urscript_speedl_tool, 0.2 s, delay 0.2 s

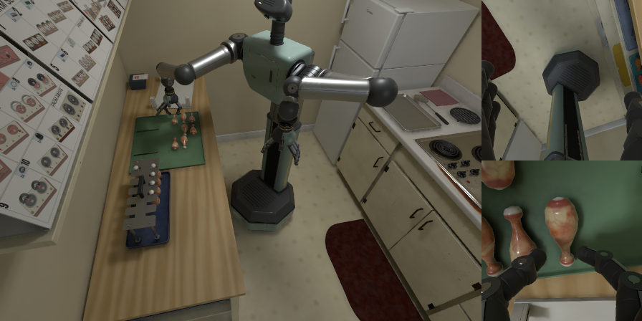R -433 1025 1366, -3 100 0, -99 -3 -14, 30, tips 0 -25 145, 23 102 129, 0 23 147, -23 101 130. L 181 775 749, 0 100 0, -95 0 32, 126, tips 0 76 145, 23 -74 147, 0 -74 147, -23 -74 147. Base. Camera 1106, 1 74 68, 100 -1 0

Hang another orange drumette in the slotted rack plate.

speedl(in_tool([-0.020, 0.000, 0.118, 0.00, 0.00, 0.00]), a=5) # right
rq_move(206) # right
set_thumb([0.000, 0.009, -0.001]) # right
set_index([0.000, 0.000, 0.000]) # right
set_middle([0.000, -0.003, 0.000]) # right
set_ring([0.000, 0.000, 0.000]) # right
speedl(in_tool([-0.003, 0.005, -0.002, 0.00, 0.00, 0.00]), a=5) # left
rq_move(0) # left
set_thumb([0.000, 0.000, 0.000]) # left
set_index([0.000, 0.000, 0.000]) # left
set_middle([0.000, 0.000, 0.000]) # left
set_ring([0.000, 0.000, 0.000]) # left
set_base([0.000, 0.000, 0.00])
